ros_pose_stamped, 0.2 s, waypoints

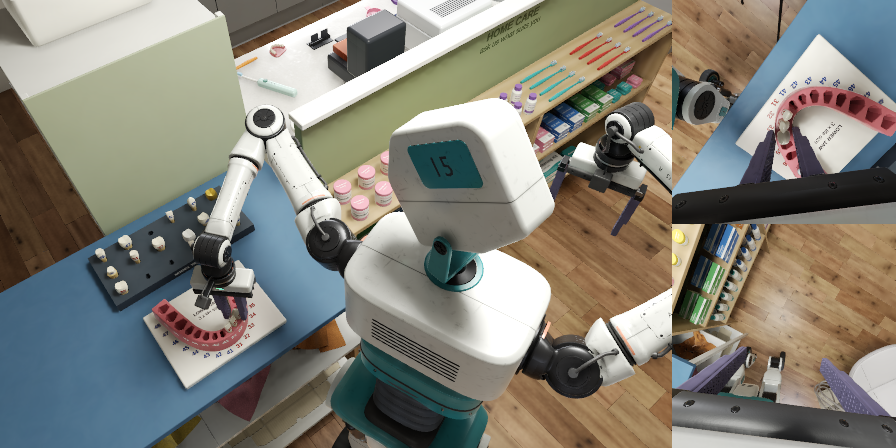R 412 -155 293, 0 0 -100, 0 -100 0, 128. L -88 439 76, 0 0 -100, -45 89 0, 31. Base. Camera -471 -140 1235, 50 35 -79, 54 -84 -4
right_pose: {position: {x: 0.4123, y: -0.1547, z: 0.2928}, orientation: {x: 1.000, y: 0.000, z: 0.000, w: 0.000}}
right_gripper: {position: 0.1280}
left_pose: {position: {x: -0.0884, y: 0.4392, z: 0.0757}, orientation: {x: -0.230, y: 0.973, z: 0.000, w: 0.001}}
left_gripper: {position: 0.0306}
base: {forward: 0.0000, left: 0.0000, turn_left: 0.000}

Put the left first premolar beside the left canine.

left_pose: {position: {x: -0.0883, y: 0.4392, z: 0.0937}, orientation: {x: -0.230, y: 0.973, z: 0.001, w: 0.000}}
